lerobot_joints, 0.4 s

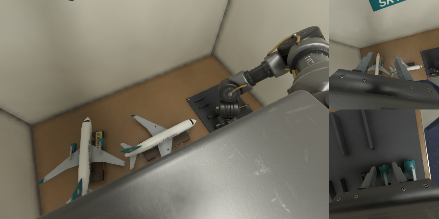R joints 63 56 -124 112 -59 -45 -124, 280 -469 26, 1 -34 -94, -100 -3 0, 44. L joints 151 1 -106 100 -72 28 -18, 485 17 638, 50 5 -87, -37 -89 -26, 62. Torso joints 945. Base. Head -26 61. Camera 109 -29 766, 44 -21 -87, -44 -90 0
{"right_j1.pos": 63.3, "right_j2.pos": 55.9, "right_j3.pos": -123.9, "right_j4.pos": 111.7, "right_j5.pos": -58.8, "right_j6.pos": -45.2, "right_j7.pos": -124.4, "right_grip.pos": 40, "left_j1.pos": 150.5, "left_j2.pos": 0.6, "left_j3.pos": -105.9, "left_j4.pos": 100.1, "left_j5.pos": -72.3, "left_j6.pos": 28.0, "left_j7.pos": -17.8, "left_grip.pos": 56, "t1.pos": 945.4, "forward.pos": 0.0, "left.pos": 0.0, "turn_left.pos": 0.0, "pan.pos": -25.8, "tilt.pos": 60.7}

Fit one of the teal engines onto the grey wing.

{"right_j1.pos": 63.2, "right_j2.pos": 56.0, "right_j3.pos": -123.9, "right_j4.pos": 111.7, "right_j5.pos": -58.5, "right_j6.pos": -45.2, "right_j7.pos": -124.7, "right_grip.pos": 16, "left_j1.pos": 150.5, "left_j2.pos": 0.5, "left_j3.pos": -105.9, "left_j4.pos": 100.0, "left_j5.pos": -72.3, "left_j6.pos": 28.0, "left_j7.pos": -17.8, "left_grip.pos": 56, "t1.pos": 945.4, "forward.pos": 0.0, "left.pos": 0.0, "turn_left.pos": 0.0, "pan.pos": -25.8, "tilt.pos": 60.7}
